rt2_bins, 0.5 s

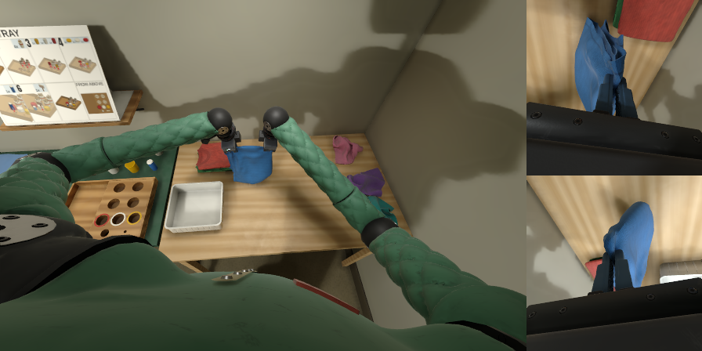R 706 141 1003, 20 19 -96, -95 -22 -24, 5. L 670 271 1003, 27 -7 -96, 93 28 24, 6. Base. Camera 133 22 1677, 53 12 -84, 23 -97 0

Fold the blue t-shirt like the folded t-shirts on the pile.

0 150 177 128 130 120 131 255 149 177 129 129 118 133 242 128 128 128
